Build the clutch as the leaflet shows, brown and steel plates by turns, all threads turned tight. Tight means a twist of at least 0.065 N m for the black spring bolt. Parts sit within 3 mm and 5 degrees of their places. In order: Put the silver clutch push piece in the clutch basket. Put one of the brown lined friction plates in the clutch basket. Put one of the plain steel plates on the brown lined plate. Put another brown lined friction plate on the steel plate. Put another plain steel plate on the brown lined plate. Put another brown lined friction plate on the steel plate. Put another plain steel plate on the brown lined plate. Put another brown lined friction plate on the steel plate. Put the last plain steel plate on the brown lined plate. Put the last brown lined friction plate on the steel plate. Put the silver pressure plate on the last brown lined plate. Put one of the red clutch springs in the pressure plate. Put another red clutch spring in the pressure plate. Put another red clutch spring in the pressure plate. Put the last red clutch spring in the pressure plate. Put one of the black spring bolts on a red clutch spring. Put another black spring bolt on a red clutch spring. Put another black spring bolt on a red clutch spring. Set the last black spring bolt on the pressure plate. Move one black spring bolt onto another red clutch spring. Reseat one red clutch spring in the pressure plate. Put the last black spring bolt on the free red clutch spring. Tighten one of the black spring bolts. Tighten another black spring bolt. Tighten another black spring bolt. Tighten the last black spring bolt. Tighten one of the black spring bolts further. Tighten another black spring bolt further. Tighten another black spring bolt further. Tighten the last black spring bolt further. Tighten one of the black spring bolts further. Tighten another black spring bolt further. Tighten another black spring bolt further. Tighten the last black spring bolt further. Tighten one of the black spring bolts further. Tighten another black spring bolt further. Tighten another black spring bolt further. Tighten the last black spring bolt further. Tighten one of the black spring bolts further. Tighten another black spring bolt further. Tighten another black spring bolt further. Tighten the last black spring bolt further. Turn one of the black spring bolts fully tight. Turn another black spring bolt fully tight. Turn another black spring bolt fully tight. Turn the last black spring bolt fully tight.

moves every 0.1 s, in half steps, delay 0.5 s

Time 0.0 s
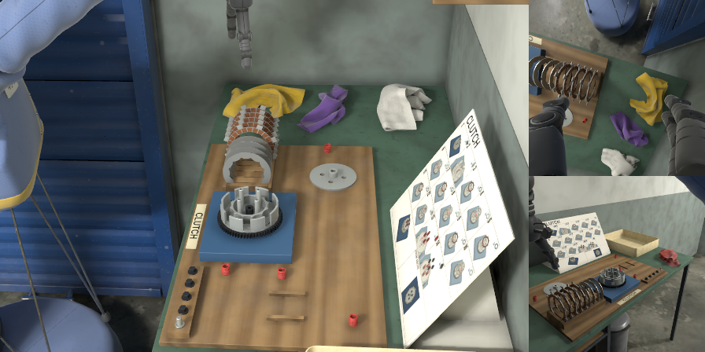C534 R484689672499600500485500599152t500408677i515590678m485590678e456579568

R497498502
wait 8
R498498497t500501500i500499500m500499500
R500500478t500509500i500491500m500491500
R500502454500502500500t500512500i500488500m500488500
R502506418500506500500t500511500i500489500m500489500
R501510392500506500500t500508499i500490499m500490499e495508401
R501510380500506500500t500506500i500489500m500489500e488508389
R501510375499508498500t500506500i500489500m500489500e483510385
R501512372497508500500t500506500i500489500m500489500e467492394
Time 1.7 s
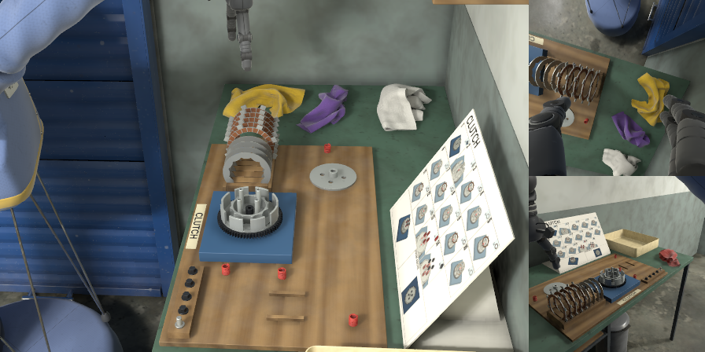C534 R485690668499600500485500599143t500416677i515582679m485582679e456580563

R501512372498508501500t500507500i500489500m500489500e455484400
R501510375498506501500t500508500i500489500m500489500e458498398
R501512372498506501500t500508500i500489500m500489500e465518390
R504512373499508498500t500509500i500488500m500488500e464524393
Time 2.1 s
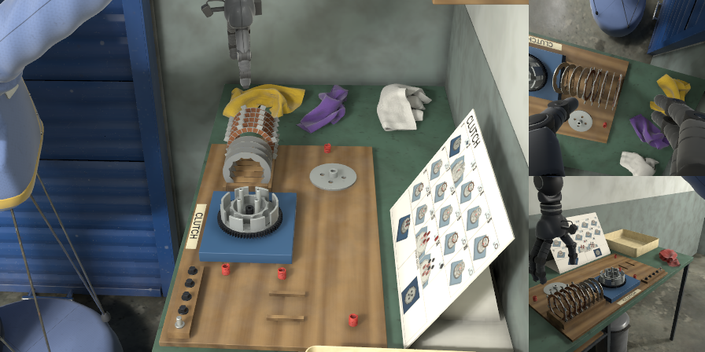C534 R485692643500600501490499600121t500426677i515569678m485569678e454581540

R504510373499508498500t500509500i500488500m500488500e461526395
R501510372497508500500t500509500i500488500m500488500e458530398
R501510375497506500500t500509500i500488500m500488500e454532403
R502512374497508500500t500509500i500488500m500488500e451536405
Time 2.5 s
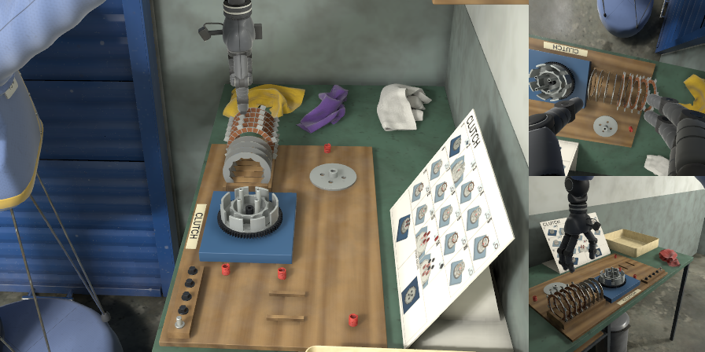C534 R486695616499600500495499600099t500434677i515556678m485556678e445581518

R503512376498508501500t500511500i500488500m500488500e450538408
R503510376497508500500t500511500i500487500m500487500e448540412
R501510380497506500500t500512500i500487500m500487500e447542417
R501508392497506500500t500512500i500488500m500488500e452538431
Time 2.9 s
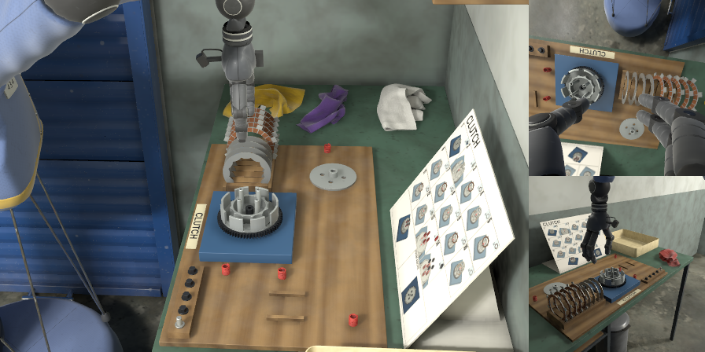C534 R486698589500600501501499600074t500445677i515542678m485542678e435587495

R502506408497506500500t500513500i500494500m500494500e461534444
R502502430t500513500i500496500m500496500e471528459
R500502451497502500500t500513500e481522472
R499500474t500504499i500495499m500495499
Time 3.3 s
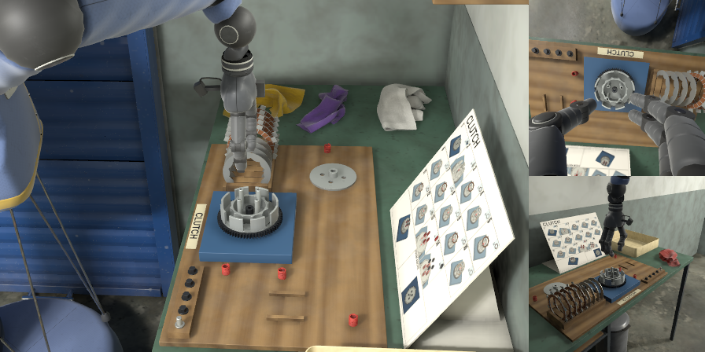C534 R487701563500600501506499600047t500458677i515527678m485527678e423595476

Rt500511495i500489496m500489496
Rt500504499i500498499m500498499
Rt500510497i500496498m500496498
Rt500512497i500494498m500494498
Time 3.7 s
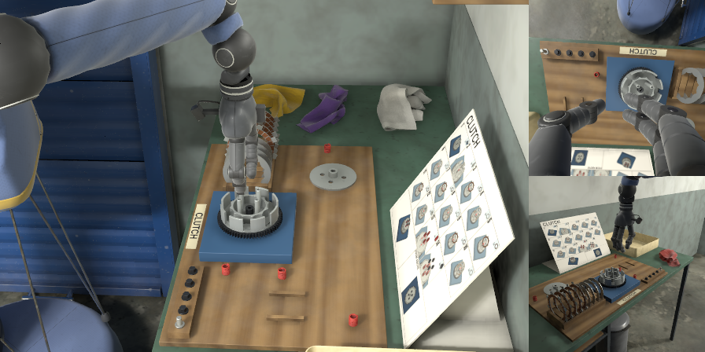C534 R487703547500600501509499600024t500474677i515520678m485520678e416601467

Rt500498502i500505502m500505502
R497494502
hold
R498494504
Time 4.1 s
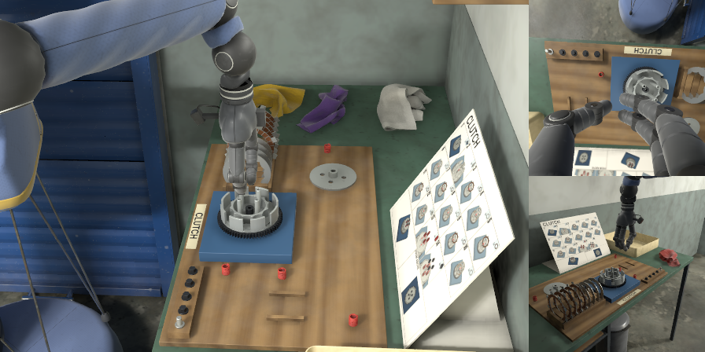C534 R487703546500600500509500600010t500482675i515514676m485514676e415601466

Ri500501500m500501500
R497496502
hold
B501501496
